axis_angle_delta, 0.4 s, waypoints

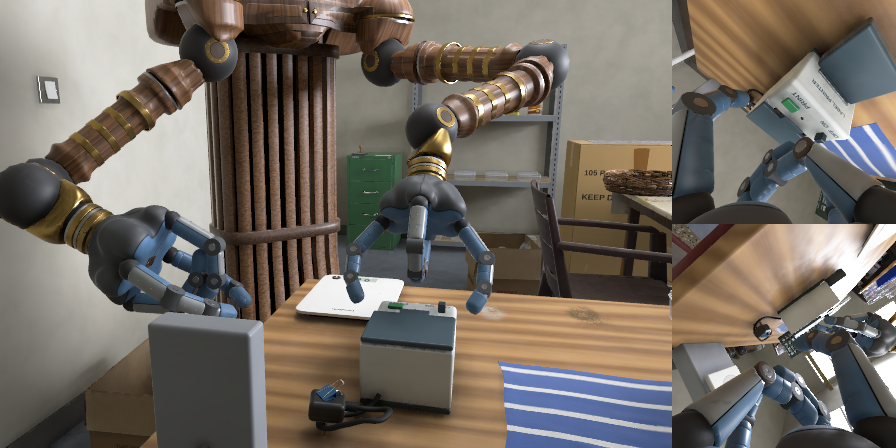R 694 -429 886, 56 70 -46, 18 43 88, 0, tips 0 35 114, 35 0 179, 0 -8 139, -34 0 179. L 758 -194 872, 45 -46 -77, -54 54 -64, 0, tips 0 -35 114, 77 0 179, 0 8 138, -77 0 179. Camera 1287 -630 1112, -84 50 -20, 51 86 0

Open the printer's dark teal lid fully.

right position: 0.0 0.0 0.0; rotation: 0.36 -0.19 0.92 0.8; thumb: 0.0 -0.1 0.4; index: 0.0 0.0 0.0; middle: 0.0 -0.6 -0.9; ring: -0.1 0.0 0.1
left position: 0.7 -0.6 -1.9; rotation: 0.75 -0.61 0.24 0.1; thumb: 0.0 0.1 0.7; index: 0.0 0.0 0.0; middle: 0.0 0.6 -0.8; ring: 0.0 0.0 0.0
